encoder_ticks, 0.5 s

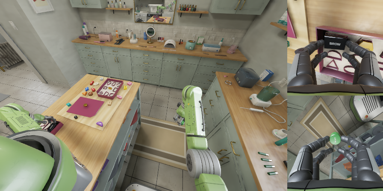R joints -10 8 55 51 117 151 -15, 559 -116 101, 0 -1 -100, -79 61 0, 25, tips 18 -20 146, 18 21 146, -18 14 145, -18 -14 145. L joints 74 50 0 48 155 113 76, 304 770 43, 22 3 -98, -97 -9 -22, 53, tips 19 34 146, 18 -35 147, -18 -29 146, -18 29 146. Torso joints 768. Base. Head 15 45. Camera 112 24 737, 68 18 -71, 26 -97 0
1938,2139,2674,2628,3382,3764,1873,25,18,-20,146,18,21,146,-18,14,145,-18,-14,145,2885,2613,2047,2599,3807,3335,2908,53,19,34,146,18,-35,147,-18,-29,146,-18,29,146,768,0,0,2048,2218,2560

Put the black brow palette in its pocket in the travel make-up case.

1939,2139,2674,2628,3382,3764,1873,11,18,-15,145,18,14,145,-18,14,145,-18,-13,145,2885,2613,2048,2599,3807,3336,2908,60,19,39,147,18,-39,147,-18,-33,146,-18,34,146,768,0,0,2048,2218,2560
